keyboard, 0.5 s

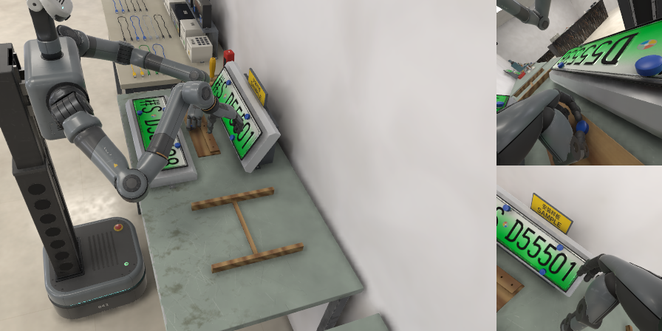R -7 943 1180, -3 100 9, 92 -1 38, 80, tips 17 -2 124, 28 95 125, 6 95 125, -17 95 121. L -145 1198 1484, -1 100 -4, 6 4 100, 8, tips 17 -28 108, 25 -61 109, 6 -44 69, -13 -40 61. Base. Camera 1209, 6 69 72, 100 -9 0

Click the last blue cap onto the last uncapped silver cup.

R> x1 L> a1 r32 s1 x8 middle 0 0 -3 ring 0 -1 -2
